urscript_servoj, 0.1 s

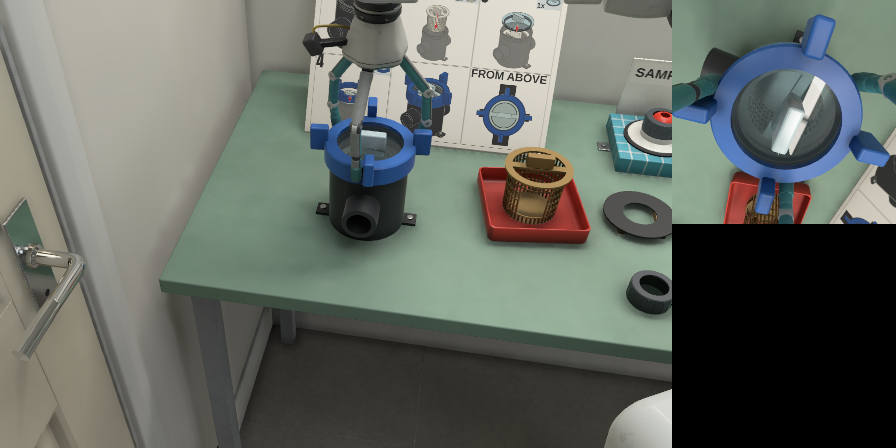R joints 116 12 -105 74 109 -85 98, 698 1 933, 1 -1 -100, 79 -62 1, 124, tips 0 -67 199, 60 36 200, -59 37 199. Torso joints 249. Camera -50 334 1518, 70 -26 -67, -34 -94 1
servoj([2.0204, 0.2052, -1.8294, 1.2962, 1.9068, -1.4828, 1.7030])
rq_move(74)
set_thumb([0.000, -0.067, 0.199])
set_index([0.060, 0.036, 0.200])
set_middle([-0.059, 0.037, 0.199])
set_torso([0.249])

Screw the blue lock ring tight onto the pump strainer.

servoj([2.0470, 0.1825, -1.8830, 1.2713, 1.9592, -1.4570, 2.2461])
rq_move(95)
set_thumb([0.000, -0.020, 0.195])
set_index([-0.003, 0.000, 0.188])
set_middle([0.003, 0.000, 0.186])
